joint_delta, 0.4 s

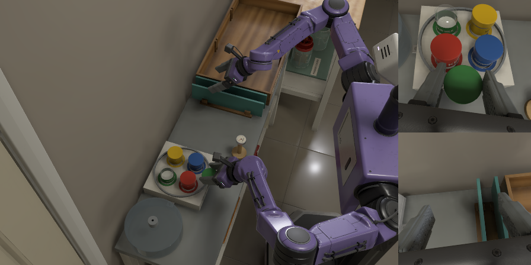R joints 134 77 44 128 31 72 51, 544 -332 187, 72 -13 -68, -18 -98 0, 94. L joints 112 33 57 118 31 54 71, 541 30 117, 65 -30 -70, -43 -90 0, 54. Torso joints 761. Camera 490 764 1395, 6 -57 -82, -100 -10 -1

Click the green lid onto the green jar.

R500500500500501500500500 L472399524236751414303490
